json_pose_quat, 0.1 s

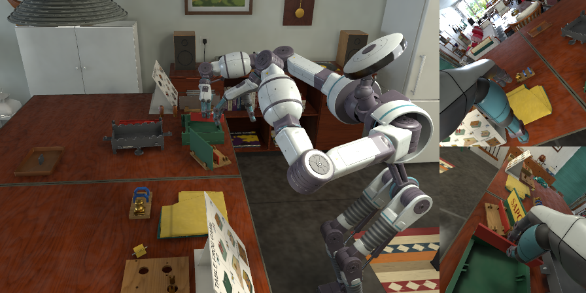R 727 -598 235, 3 3 -100, 24 97 4, 1, tips 22 48 153, 34 69 154, 9 69 155. L 682 31 479, 0 0 -100, -100 0 0, 119, tips 22 14 152, 30 -130 154, 6 -130 154. Base. Camera 941 1367 1069, -13 -88 -47, -99 14 1
{"right": {"position": [0.727, -0.598, 0.235], "rotation": [0.012, 0.123, 0.992, 0.018], "gripper": 0.001, "thumb": [0.022, 0.048, 0.153], "index": [0.034, 0.069, 0.154], "middle": [0.009, 0.069, 0.155]}, "left": {"position": [0.682, 0.031, 0.479], "rotation": [0.002, -0.707, 0.707, 0.001], "gripper": 0.119, "thumb": [0.022, 0.014, 0.152], "index": [0.030, -0.130, 0.154], "middle": [0.006, -0.130, 0.154]}, "base": [0.000, 0.000, 0.000]}

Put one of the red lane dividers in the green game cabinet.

{"right": {"position": [0.736, -0.634, 0.219], "rotation": [0.008, 0.036, 0.999, 0.016], "gripper": 0.000, "thumb": [0.024, 0.063, 0.148], "index": [0.033, 0.063, 0.152], "middle": [0.009, 0.063, 0.152]}, "left": {"rotation": [0.001, -0.707, 0.707, 0.001]}}
